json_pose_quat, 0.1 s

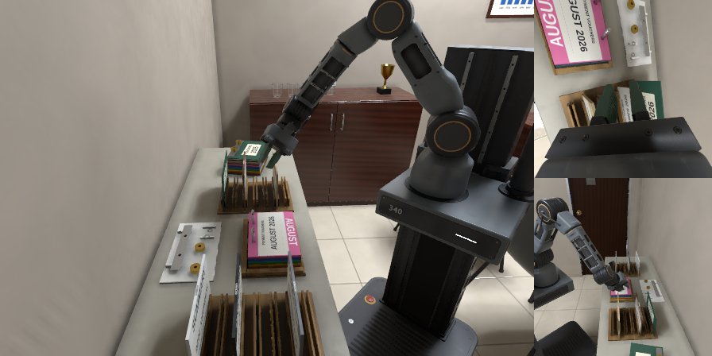R 330 -393 183, 71 1 -70, 59 -54 60, 22. Base. Camera 908 212 569, -61 -64 -46, -72 70 -1
{"arm": {"position": [0.330, -0.393, 0.183], "rotation": [0.183, 0.809, 0.443, 0.340], "gripper": 0.022}, "base": [0.000, 0.000, 0.000]}

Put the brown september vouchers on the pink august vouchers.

{"arm": {"position": [0.323, -0.426, 0.186], "rotation": [0.110, 0.841, 0.432, 0.308]}}
